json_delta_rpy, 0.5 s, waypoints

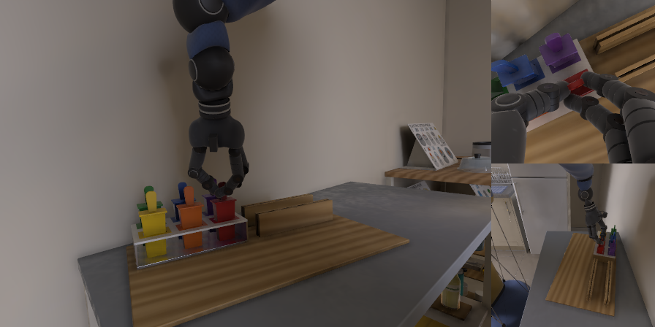R 805 136 139, 42 -16 -90, -48 -87 -7, 1, tips 0 -15 175, 15 19 179, -15 -2 173. Camera 246 342 256, 89 -44 -11, -44 -90 -5

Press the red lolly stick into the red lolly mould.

{"arm": {"position": {"x": -9.7, "y": -3.6, "z": 25.7}, "rotation": {"roll": 0.4, "pitch": 0.7, "yaw": 0.0}, "grip": 0.14, "thumb": {"thumb_x": 0.0, "thumb_y": -11.1, "thumb_z": 0.8}, "index": {"index_x": 0.0, "index_y": 8.6, "index_z": -0.7}, "middle": {"middle_x": 0.0, "middle_y": 17.9, "middle_z": 3.0}}}
